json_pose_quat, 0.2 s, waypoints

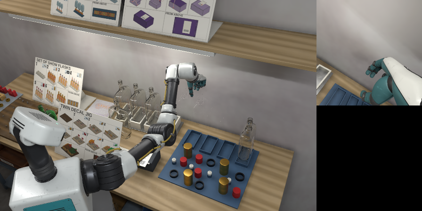R 539 -646 338, 0 0 -100, 76 -65 0, 42, tips 15 18 124, 24 75 125, 7 76 125, -10 40 66, -22 39 59. Base. Camera -670 -276 1328, 75 -11 -65, -21 -97 -8
{"arm": {"position": [0.539, -0.646, 0.338], "rotation": [0.001, 0.907, 0.420, 0.001], "gripper": 0.042, "thumb": [0.015, 0.018, 0.124], "index": [0.024, 0.075, 0.125], "middle": [0.007, 0.076, 0.125], "ring": [-0.010, 0.040, 0.066], "little": [-0.022, 0.039, 0.059]}, "base": [0.000, 0.000, 0.000]}

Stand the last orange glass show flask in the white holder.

{"arm": {"position": [0.498, -0.690, 0.337], "rotation": [0.000, 0.925, 0.381, 0.001], "little": [-0.021, 0.039, 0.059]}, "base": [-0.001, -0.001, 0.000]}
